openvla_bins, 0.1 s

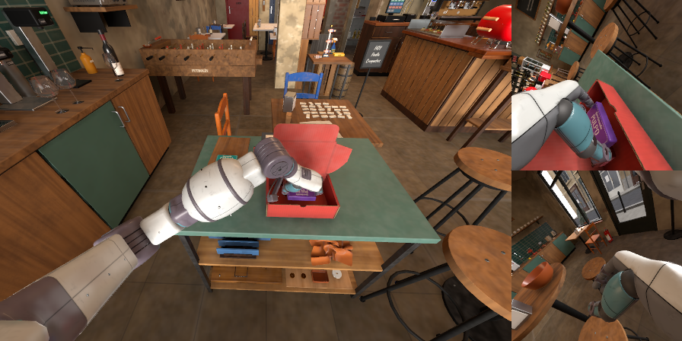R 652 103 202, 76 8 64, 39 74 -55, 30, tips 21 33 153, 30 83 155, 6 83 154. L 163 76 690, 2 39 92, -100 -2 3, 64, tips 22 -3 154, 22 -118 155, 9 -55 79. Head 15 42. Camera 1404, 0 -74 -68

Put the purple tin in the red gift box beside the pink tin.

128 128 128 128 128 128 64 128 128 128 128 128 128 128 128 128 128 135 135 128 128 128 104 128 128 128 128 128 128 128 128 128 128 128
